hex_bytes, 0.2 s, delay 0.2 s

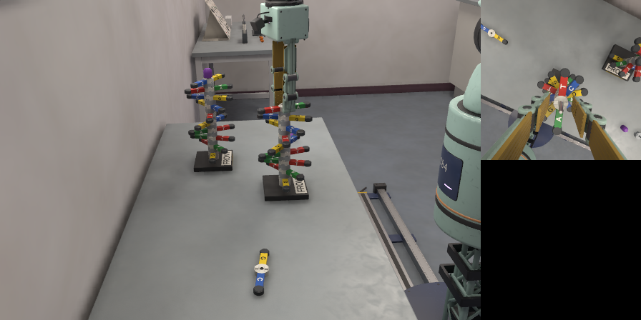R 98 378 1204, 0 100 0, -30 0 95, 50. Camera 645, -2 41 91, 100 4 0

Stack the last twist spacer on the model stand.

71183B72E7FC824798B75
